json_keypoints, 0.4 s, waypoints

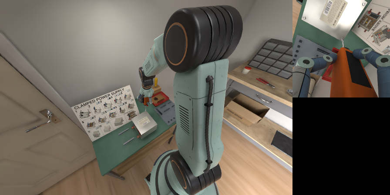R 420 -103 228, 6 -3 -100, 100 0 6, 34, tips 0 -17 145, 29 16 146, -22 12 146. Base. Camera 34 165 769, 56 -39 -73, -57 -82 0
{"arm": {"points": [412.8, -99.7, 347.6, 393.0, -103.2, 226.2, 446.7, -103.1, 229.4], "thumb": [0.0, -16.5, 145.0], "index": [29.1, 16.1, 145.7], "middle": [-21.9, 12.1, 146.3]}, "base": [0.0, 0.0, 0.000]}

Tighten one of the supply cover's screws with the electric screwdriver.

{"arm": {"points": [413.3, -99.9, 337.2, 400.6, -103.4, 216.3, 439.4, -103.3, 218.5], "thumb": [-0.5, 7.2, 130.9], "index": [-10.9, -2.7, 121.7], "middle": [18.7, -6.8, 116.8]}}
